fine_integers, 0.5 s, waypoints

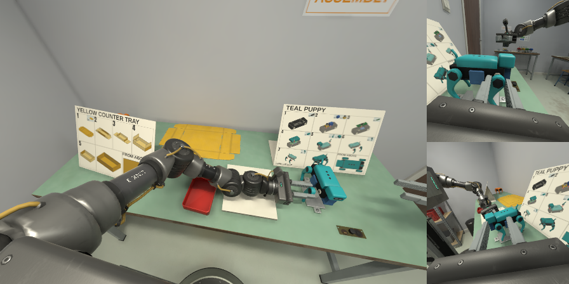R 484 -483 198, 19 98 -9, 98 -19 0, 38. L 482 -259 101, 8 -100 0, -98 -8 -17, 29. Base. Camera 131 18 606, 71 17 -68, 23 -97 0
48388,-48255,19764,-14268,-11729,-12934,3776,48194,-25900,10107,11891,-12997,13922,2875,0,0,0

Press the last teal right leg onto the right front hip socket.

48385,-48232,19777,-14270,-11731,-12933,3776,48405,-26804,10278,11759,-13186,13966,1890,0,0,1
